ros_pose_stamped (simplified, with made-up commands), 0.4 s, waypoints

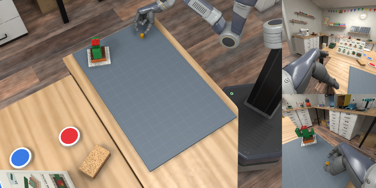R 309 -563 50, 60 14 -79, 22 -97 0, 14, tips 15 26 124, 15 67 125, 6 43 74, -10 40 66, -21 39 60. L 427 105 286, 51 -57 -64, -85 -42 -30, 96, tips 15 12 123, 21 -106 124, 4 -106 125, -13 -107 122, -28 -104 102. Base. Camera 1055 90 1125, -39 -35 -85, -63 78 -4
right_pose: {position: {x: 0.3086, y: -0.5631, z: 0.0500}, orientation: {x: -0.939, y: -0.106, z: -0.325, w: 0.037}}
right_gripper: {position: 0.0137}
right_thumb: {thumb_x: 0.0150, thumb_y: 0.0263, thumb_z: 0.1240}
right_index: {index_x: 0.0152, index_y: 0.0669, index_z: 0.1254}
right_middle: {middle_x: 0.0063, middle_y: 0.0432, middle_z: 0.0739}
right_ring: {ring_x: -0.0098, ring_y: 0.0404, ring_z: 0.0661}
right_little: {little_x: -0.0215, little_y: 0.0393, little_z: 0.0598}
left_pose: {position: {x: 0.4269, y: 0.1046, z: 0.2857}, orientation: {x: 0.736, y: -0.530, z: 0.412, w: 0.091}}
left_gripper: {position: 0.0960}
left_thumb: {thumb_x: 0.0150, thumb_y: 0.0120, thumb_z: 0.1231}
left_index: {index_x: 0.0211, index_y: -0.1056, index_z: 0.1242}
left_middle: {middle_x: 0.0040, middle_y: -0.1062, middle_z: 0.1253}
left_ring: {ring_x: -0.0126, ring_y: -0.1069, ring_z: 0.1215}
left_little: {little_x: -0.0282, little_y: -0.1044, little_z: 0.1022}
base: {forward: 0.0000, left: 0.0000, turn_left: 0.000}

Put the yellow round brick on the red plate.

right_pose: {position: {x: 0.3089, y: -0.5622, z: 0.0297}, orientation: {x: -0.939, y: -0.105, z: -0.325, w: 0.037}}
right_gripper: {position: 0.0103}
right_thumb: {thumb_x: 0.0150, thumb_y: 0.0293, thumb_z: 0.1240}
right_index: {index_x: 0.0152, index_y: 0.0629, index_z: 0.1254}
right_middle: {middle_x: 0.0063, middle_y: 0.0431, middle_z: 0.0739}
right_ring: {ring_x: -0.0099, ring_y: 0.0406, ring_z: 0.0663}
right_little: {little_x: -0.0213, little_y: 0.0393, little_z: 0.0599}
left_pose: {position: {x: 0.4268, y: 0.1048, z: 0.2857}, orientation: {x: 0.736, y: -0.530, z: 0.413, w: 0.091}}
base: {forward: -0.0001, left: 0.0000, turn_left: 0.000}
